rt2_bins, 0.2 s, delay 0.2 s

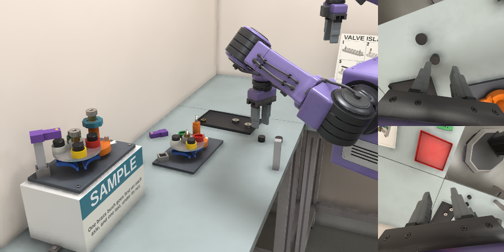R 449 -350 325, 0 0 -100, -82 57 0, 40. L 499 -32 78, -1 1 -100, 6 100 1, 40. Base. Camera -313 1036 653, 68 -61 -41, -68 -74 -1

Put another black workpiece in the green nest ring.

0 128 128 128 128 128 128 147 128 128 127 128 128 128 147 128 128 128
